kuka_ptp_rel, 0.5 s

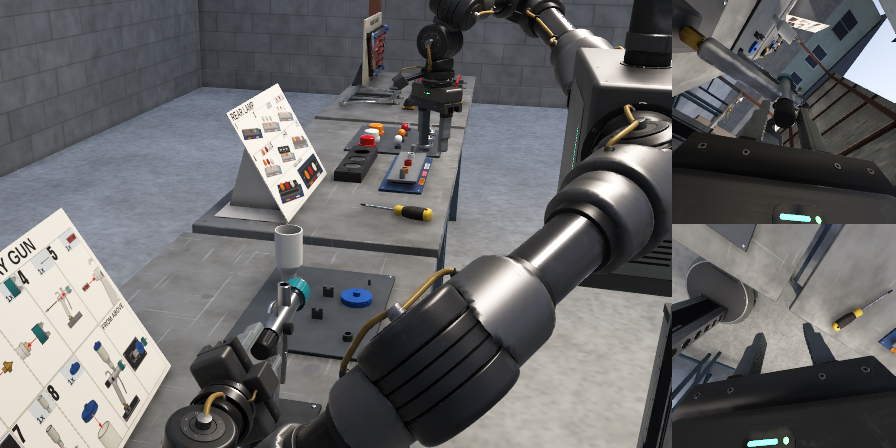R joints 137 61 -121 132 -84 23 110, 379 -391 246, 0 0 -100, 73 -68 0, 52. L joints 72 61 -123 73 61 71 -139, 495 346 156, 3 -100 0, 48 2 88, 38. Torso joints 738. Base. Camera 222 1080 624, 22 -91 -36, -97 -25 2

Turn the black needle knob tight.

L: PTP_REL {A1 -3.49, A2 3.84, A3 12.04, A4 5.11, A5 -23.83, A6 2.24, A7 44.66}
